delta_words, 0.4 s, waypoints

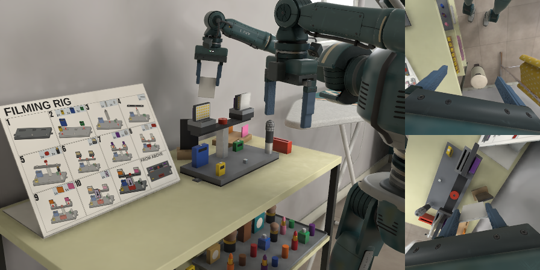R 22 240 1451, -9 99 -3, -100 -10 -2, 58. L 181 211 855, 0 100 0, 46 0 -89, 110. Base. Camera 534, 0 29 96, 100 -1 0

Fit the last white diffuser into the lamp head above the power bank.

R right 2 up 19 near 72 tipaway 1 ccw 26 tipleft 3 close 2 L right 0
